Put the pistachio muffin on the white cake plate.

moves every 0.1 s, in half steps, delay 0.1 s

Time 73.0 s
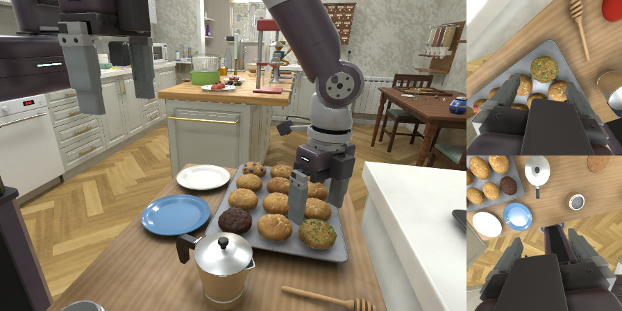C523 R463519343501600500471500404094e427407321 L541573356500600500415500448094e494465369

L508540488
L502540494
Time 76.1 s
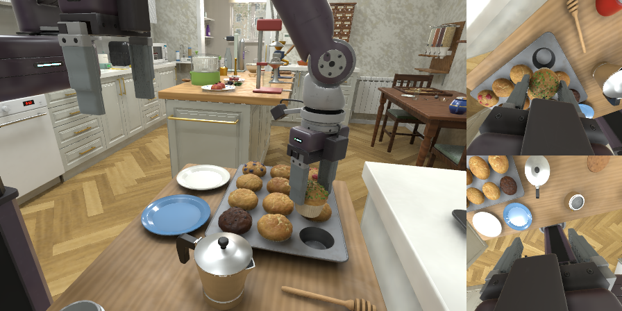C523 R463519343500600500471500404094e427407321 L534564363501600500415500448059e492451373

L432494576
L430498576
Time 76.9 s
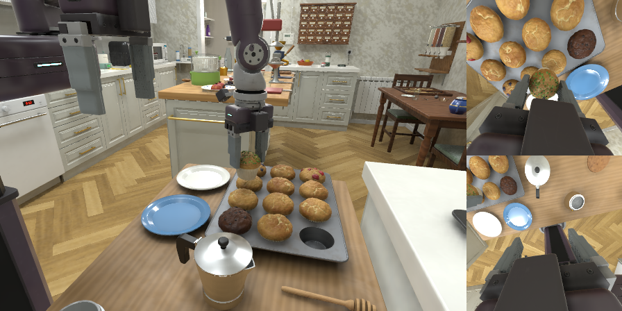C523 R463519343500600500471500404094e427407321 L506563395501600500415500448059e485439394

L430498576
L430498576
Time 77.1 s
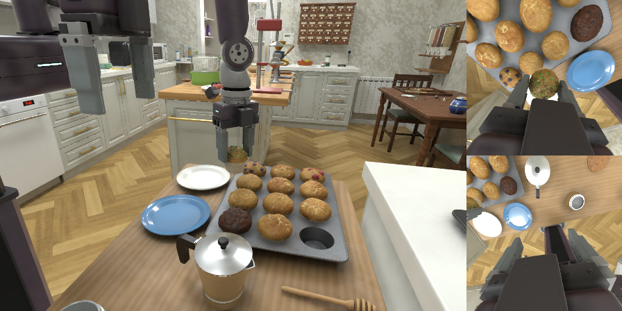C523 R464519343500600500471500404094e427407321 L499563403501600500415501448059e483438401

Re500502500 L428500574e490494576
L432510572e488506578
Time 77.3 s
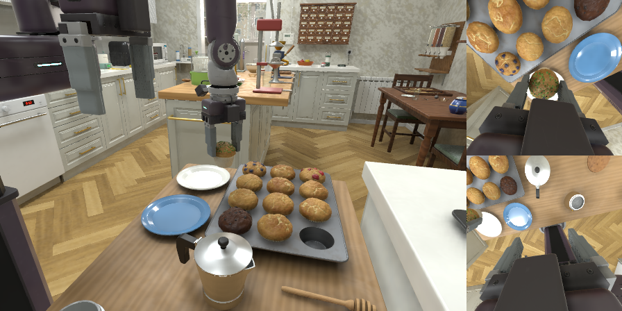C523 R463519343500600500471500404094e427407321 L492563411501600500415501448059e482437408

L438524568e480524576
Re498500500 L454544556e480544560
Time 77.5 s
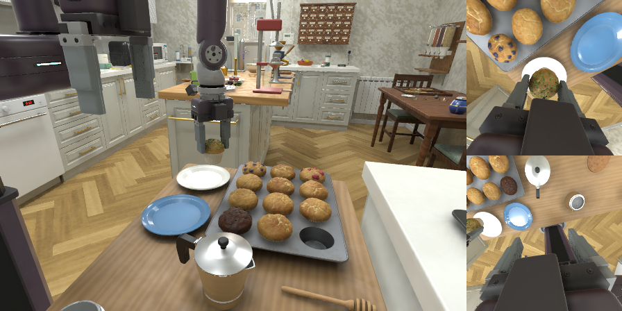C523 R464519343500600500471500404094e426407321 L485566419501600500415500448059e480439417

L468556536e498558548
Re502498502 L480552516e506554528
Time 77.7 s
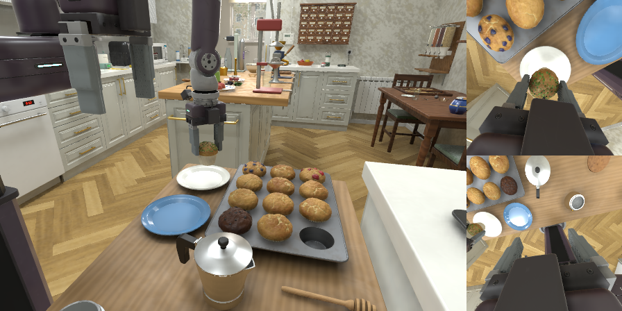C523 R463519343501600500471500404094e427407321 L482572423500600500415500448059e480445422

L492536506
L496518500
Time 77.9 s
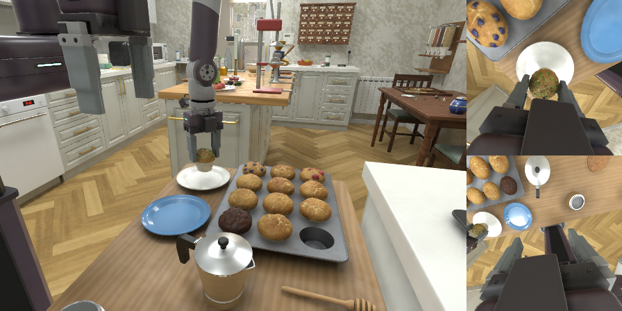C523 R464519343501600500471500404094e427407321 L481576424500600500415500448059e480449423

hold
hold
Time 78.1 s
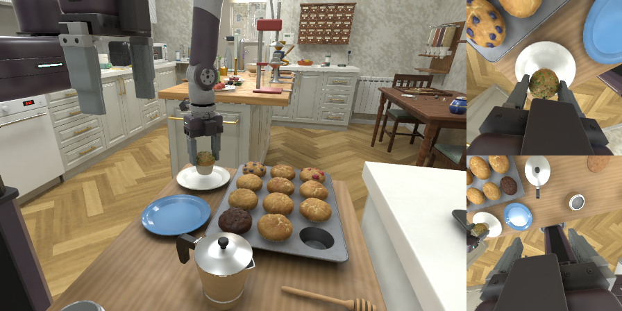C523 R464519343500600500471500404094e427407321 L481577424500600501415501448059e480450423

hold
L498506500
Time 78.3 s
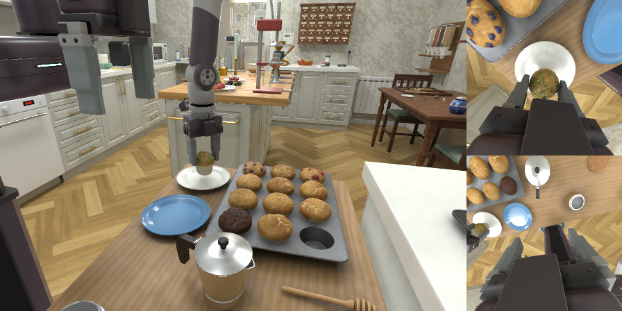C523 R463519343501600500471500404094e427407321 L481577424500600501415501448059e480450423

L500512500
L498518498
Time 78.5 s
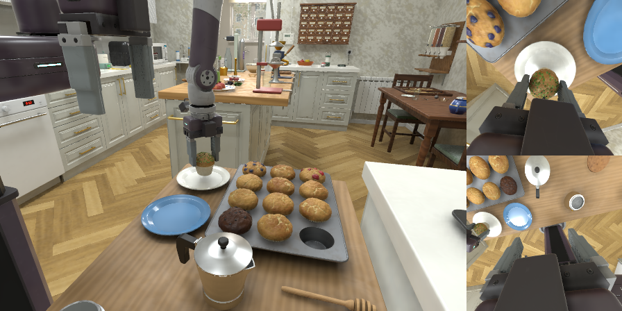C523 R463519343501600500471500404094e427407321 L481579424500600501415501448059e481452424

L498520498
L498518498
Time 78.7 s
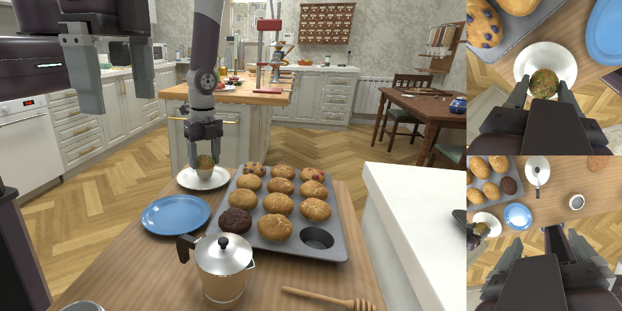C523 R464519343501600500471500404094e427407321 L481581424500600501415500448059e481454424

L498512498
hold
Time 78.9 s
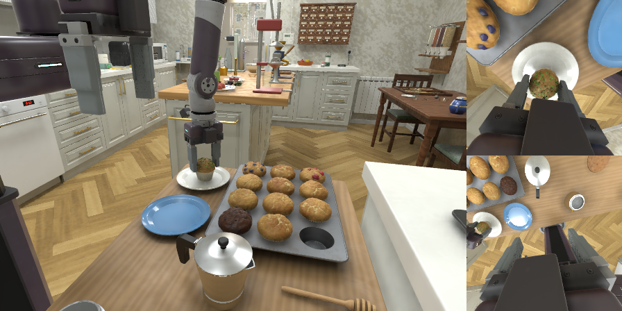C523 R464519343501600500471500404094e427407321 L481583424500600501415500448059e482456424

hold
L498498500
hold
L498498500500500500529
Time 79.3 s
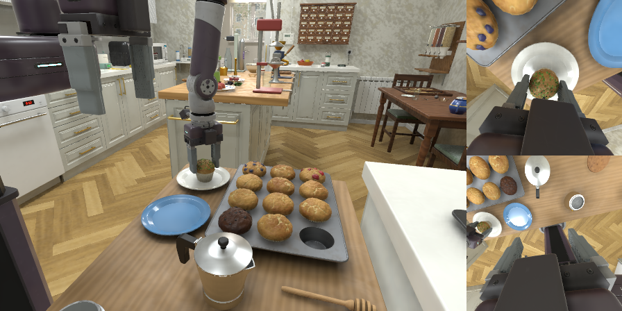C523 R463519343501600500471500404094e427407321 L481583424500600501415501448059e482456424

hold
hold
